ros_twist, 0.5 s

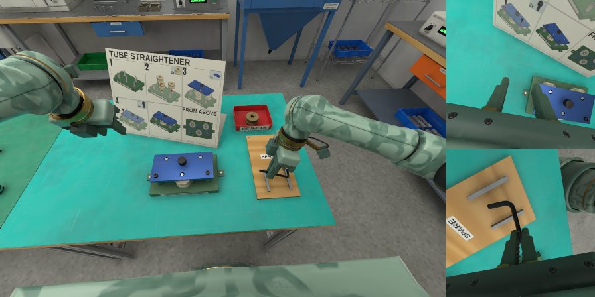R 378 -163 82, -18 22 -96, -96 19 22, 6. L 471 267 200, 37 1 -93, -1 -100 -1, 40. Base. Head -4 54. Camera 135 -5 555, 59 -4 -81, -7 -100 0

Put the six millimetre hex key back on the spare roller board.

right_twist: {linear: {x: -0.006, y: -0.036, z: -0.055}, angular: {x: -0.34, y: -0.34, z: 0.35}}
right_gripper: {position: 0.006}
left_twist: {linear: {x: 0.000, y: 0.000, z: 0.000}, angular: {x: 0.00, y: 0.00, z: 0.00}}
left_gripper: {position: 0.040}
cmd_vel: {linear: {x: 0.000, y: 0.000}, angular: {z: 0.000}}
head: {pan: 0.00, tilt: 0.00}
